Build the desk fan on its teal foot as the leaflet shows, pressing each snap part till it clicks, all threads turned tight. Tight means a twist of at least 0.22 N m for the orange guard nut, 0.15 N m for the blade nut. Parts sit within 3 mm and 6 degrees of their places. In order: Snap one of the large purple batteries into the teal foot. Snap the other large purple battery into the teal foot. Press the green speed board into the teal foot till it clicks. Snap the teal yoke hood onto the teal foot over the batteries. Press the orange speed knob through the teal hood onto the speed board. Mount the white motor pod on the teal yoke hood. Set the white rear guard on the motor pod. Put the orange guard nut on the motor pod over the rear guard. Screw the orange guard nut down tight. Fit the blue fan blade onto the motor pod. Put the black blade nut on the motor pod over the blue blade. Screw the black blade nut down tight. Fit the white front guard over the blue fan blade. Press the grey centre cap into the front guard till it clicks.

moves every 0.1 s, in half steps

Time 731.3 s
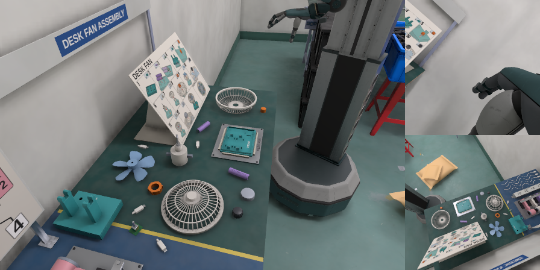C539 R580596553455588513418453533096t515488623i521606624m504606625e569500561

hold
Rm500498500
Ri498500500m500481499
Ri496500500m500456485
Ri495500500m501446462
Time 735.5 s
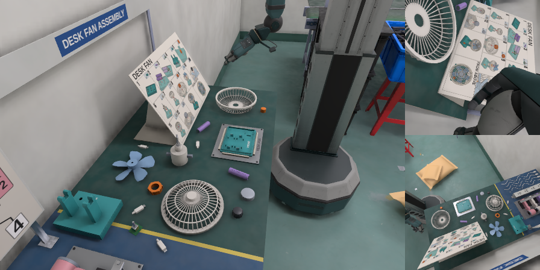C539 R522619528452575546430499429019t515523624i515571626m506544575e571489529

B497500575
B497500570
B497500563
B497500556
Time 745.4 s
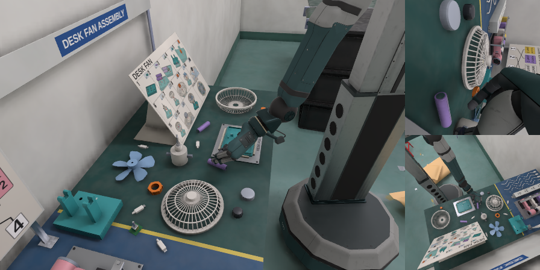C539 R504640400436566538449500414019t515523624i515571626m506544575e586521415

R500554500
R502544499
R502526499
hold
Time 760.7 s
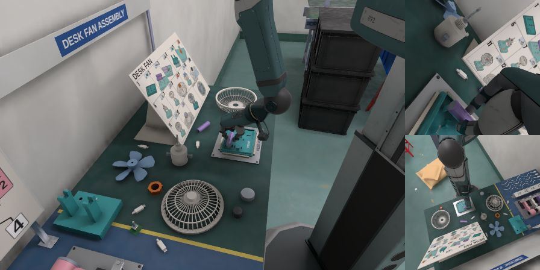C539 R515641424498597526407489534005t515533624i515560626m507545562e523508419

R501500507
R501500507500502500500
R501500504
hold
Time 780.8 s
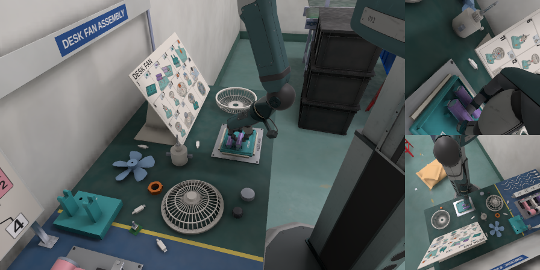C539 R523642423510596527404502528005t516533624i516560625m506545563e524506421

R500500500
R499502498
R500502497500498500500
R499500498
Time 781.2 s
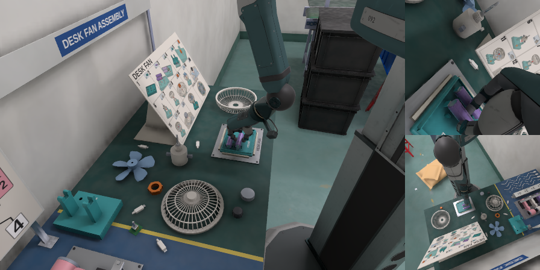C539 R522642423510596527404502527005t516533624i516560625m506545563e524506421

hold
hold
Rt501505499i501495499
Rt500501500i500500501
Rt500498500i500502500
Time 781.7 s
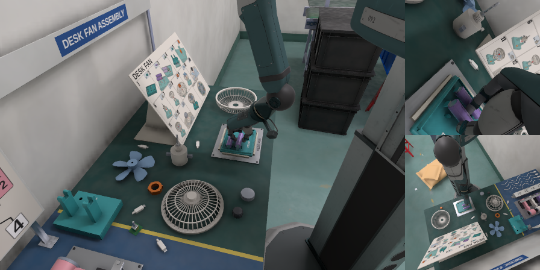C539 R522642423510596527404502527006t515532624i516561626m506545562e524506421

Rt500496500i500504499
Rt500494500i499506499m500500502
Rt500494500i499506500m500497504
Rt500497500m500498507
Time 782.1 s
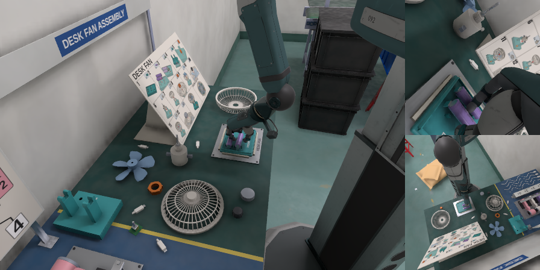C539 R522642423510596527404502527013t515526624i516565625m506544565e524506421

R500500500m500500505
R500496500i499503500m500500504
R500488500501500502500i499504500m500500502
R502482499m500500502
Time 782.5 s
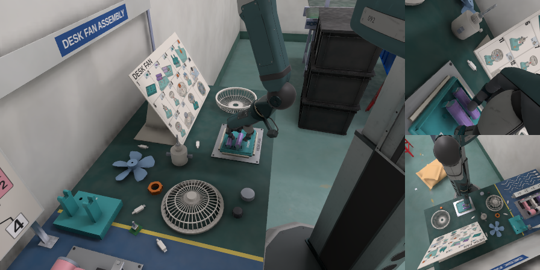C539 R522640423509596528404501527016t515525624i515569625m507543571e524505421

R503478497503500503500i500499500m500500502
R502482499m500500502
Rm500500502
Rm500500502
Rm500501502
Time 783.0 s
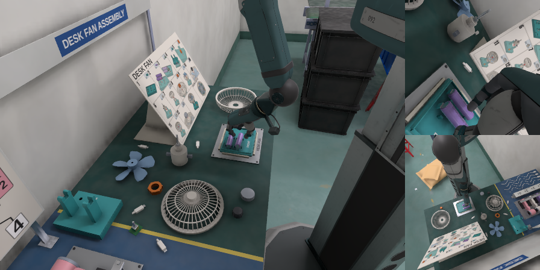C539 R523637422508596528404500527015t515525624i515568625m507543573e524502421

hold
Rt500505500i500496500
hold
Ri500496500
Rt500504500i501495500
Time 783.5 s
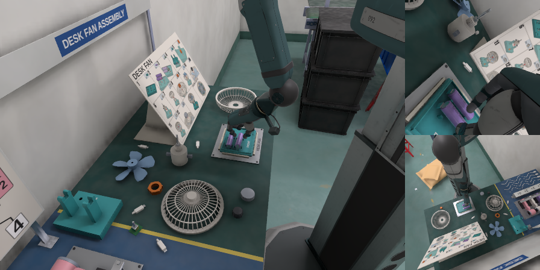C539 R523637422508596528404500527009t515530624i515564625m507544574e524503421

hold
Rt500504500i501495500
Rt500504500i500496500
Rt500504500i500496500
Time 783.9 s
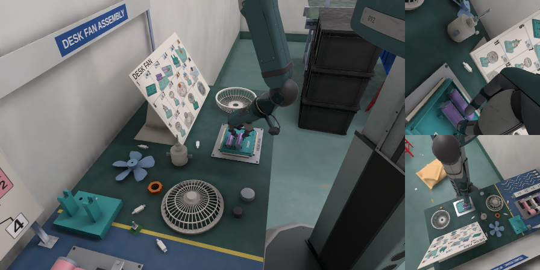C539 R523637422508596528404500527002t515534624i516559625m507544575e524503421

Rt500504500i500495500
Rt499504500i500495500
Rt500504500i501495500
Rt500504500i501496500
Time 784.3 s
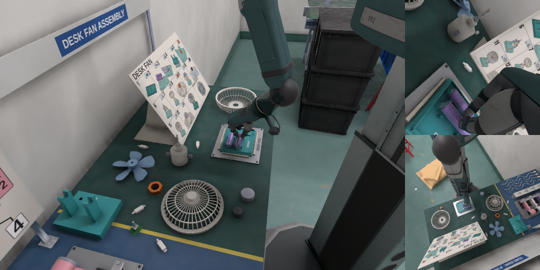C539 R523637422508596528404500527000t515539624i516553626m507544575e524503421

R502502499t500504500
R502508499t501509497i502490496m500500499
R500514500t502521491i504477490m500500497
R500516500t501511496i501490496
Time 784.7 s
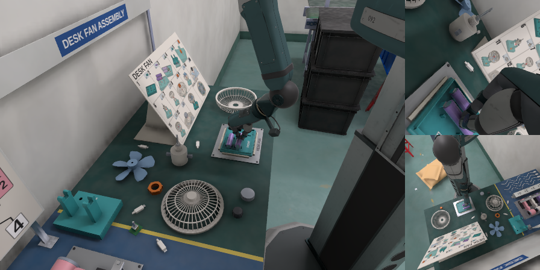C539 R523639422508596528404500527000t515540624i518549625m507544573e524504421

R501516502t501509498i501493498m500500497
R503518500m500500497
R504520499i501491497m500500497
R503526500
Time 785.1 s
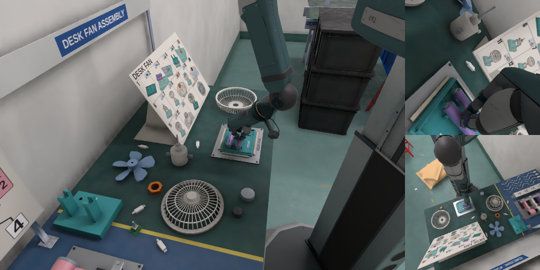C539 R523641422507595529404499527000t514542625i517552626m507544569e524506421

R503524500m499500500
R504520499m500500501
R504514499t502506498i501495498m500500502
R504502499t502509497i502491496
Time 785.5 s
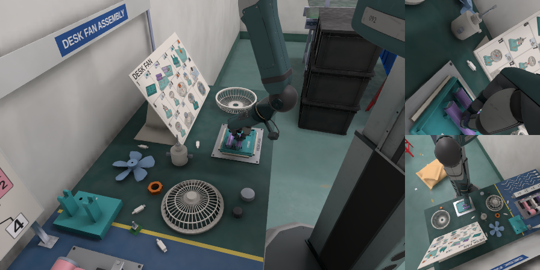C539 R522641422507595529404499527000t514541625i517551625m506544570e524507421

R503498500t502505499i501496499m500500502
Rt501502500i499500500m500500502
R503500497i499500500m500500502
R502500499t501510497i501491497
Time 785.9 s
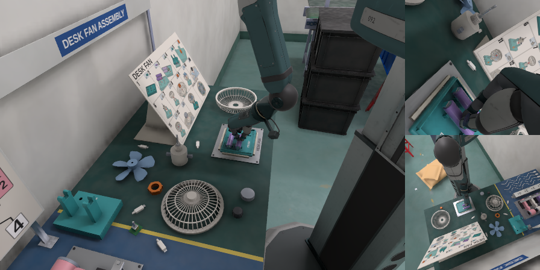C539 R523641422508596528404500527000t514540625i516552626m506544572e524506421

Rt502512496i502490496m500500499
R501486502t502508497i502492497m500500499
R500458500t502497499i500503500m500500501
R500452500t501485500i498514500m500500502
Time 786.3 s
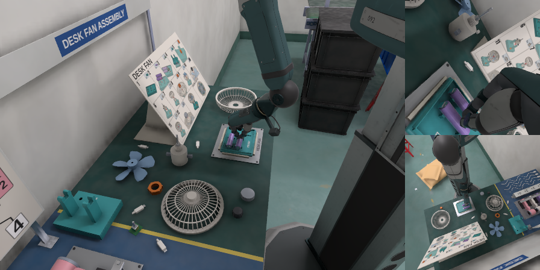C539 R523637422508596528404500527000t514541624i517552626m506544572e524502421

R500474500t501482500i498518500m500500502
hold
Rt500493500
hold
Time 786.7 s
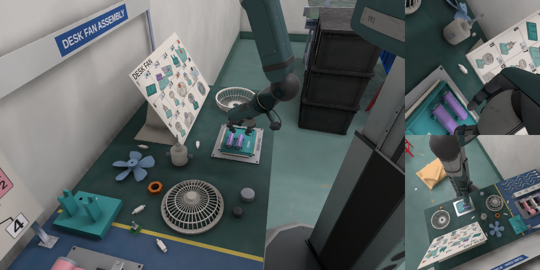C539 R523633422508596528404500527017t515525625i515569626m506544574e524499421

hold
hold
R476500483495500504500t500501500i500499500
R450500463490498510500
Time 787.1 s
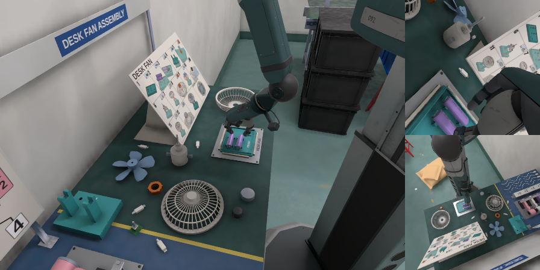C539 R519633420506596526404499527018t515524625i515570626m506544574e522498419

R430500449487498513500
R420498439483498514500
R416498437483498514500
R414500436480500514500
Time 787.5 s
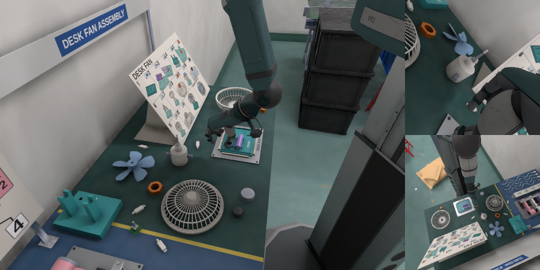C539 R502633407496599514404492526017t515524625i515569626m506544574e515497406

R413500434480502514500
R412500432479502512500
R413500434478504510500
R413498434478504510500
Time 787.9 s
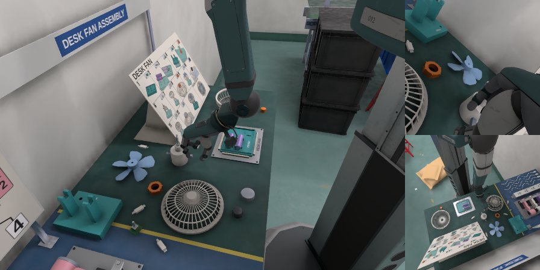C539 R483633393488599498405489530017t515524625i515569626m506544574e509497392

R413500434478504510500
R416500434478506510500
R416500434476508509500
R416502434475510507500
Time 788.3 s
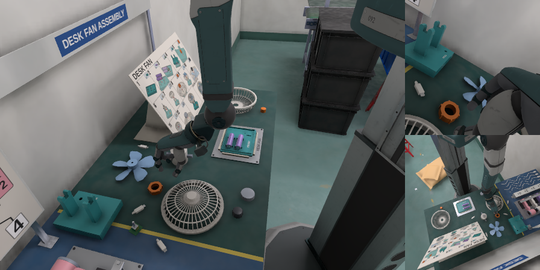C539 R465634378481597482408489537017t515524625i515569626m506544574e507498380

R422506429472510507500
R431512422471512508500
R453520417468514508500
R473528416467514506500
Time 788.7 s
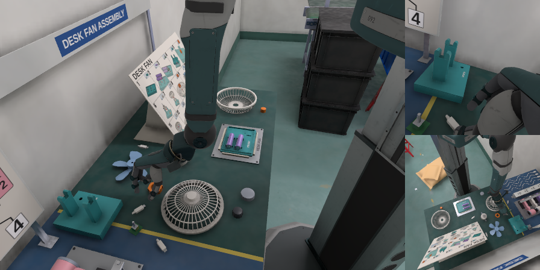C539 R452637360474589463412495548017t515524625i515569626m506544574e507505370

R488528428471512505500
R496522447477510503500
R499512470
hold
